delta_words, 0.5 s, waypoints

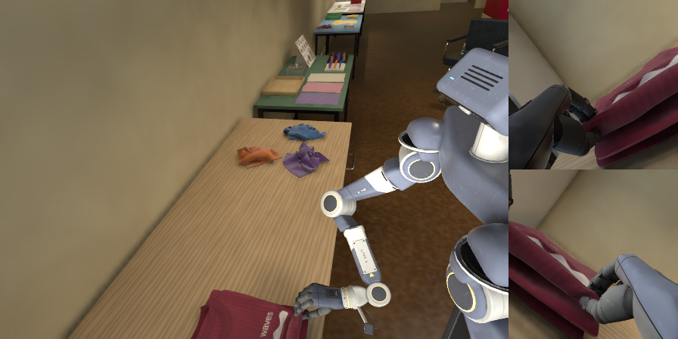R 64 916 595, -69 72 4, -72 -69 5, 4, tips 21 38 124, 20 59 126, 4 56 125, -13 51 122, -27 52 109. L 4 916 393, -67 72 21, 68 70 -22, 6, tips 12 -37 124, 22 -58 126, 4 -59 126, -13 -52 122, -28 -53 109. Base. Camera 1801, -5 54 84, 100 9 0

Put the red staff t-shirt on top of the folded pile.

R left 4 up 3 tipaway 0 open 26t494481500i501515499m500518500r500523500l499522500 L left 4 up 3 tipaway 0 open 24t503518501i499483500m500485499r500475500l500478500 B500500500
